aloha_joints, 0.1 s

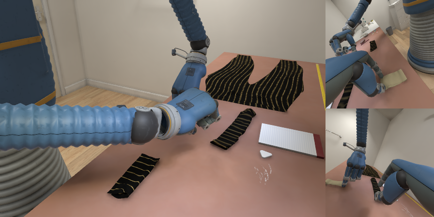R joints 66 10 91 62 -28 -20 -74, 736 254 112, 3 61 -79, 39 72 58, 11, tips 27 48 198, 29 101 200, 11 70 120, -18 64 107. L joints 108 12 -24 83 -114 63 23, 601 437 26, 0 0 -100, -12 99 0, 11, tips 27 -46 198, 37 -97 200, 11 -70 112, -18 -65 99. Torso joints 299. Camera 952 -403 521, -42 78 -46, 88 47 0
[1.889, 0.218, -0.419, 1.450, -1.987, 1.097, 0.407, 0.07, 0.027, -0.046, 0.198, 0.037, -0.097, 0.200, 0.011, -0.070, 0.112, -0.018, -0.065, 0.099, 1.151, 0.173, 1.583, 1.076, -0.496, -0.342, -1.294, 0.07, 0.027, 0.048, 0.198, 0.029, 0.101, 0.200, 0.011, 0.070, 0.120, -0.018, 0.064, 0.107, 0.299]

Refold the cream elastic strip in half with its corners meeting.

[1.884, 0.220, -0.417, 1.448, -1.986, 1.095, 0.402, 0.10, 0.027, -0.040, 0.198, 0.036, -0.095, 0.200, 0.011, -0.070, 0.112, -0.018, -0.065, 0.099, 1.151, 0.172, 1.583, 1.076, -0.496, -0.342, -1.293, 0.08, 0.027, 0.049, 0.198, 0.029, 0.101, 0.200, 0.011, 0.070, 0.119, -0.018, 0.064, 0.106, 0.299]
